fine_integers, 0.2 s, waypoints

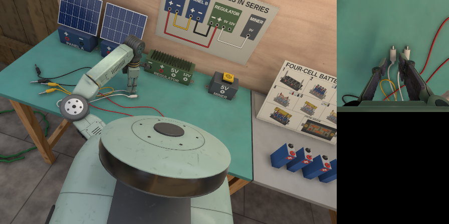R 700 145 1004, 0 0 -100, -93 -38 0, 29. Base. Camera -64 53 1761, 64 -12 -76, 7 -98 21
70038,14478,100443,-26037,17534,34,2938,0,0,0

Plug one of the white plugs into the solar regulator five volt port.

70085,14611,98543,-26113,17420,34,2938,-3,3,0
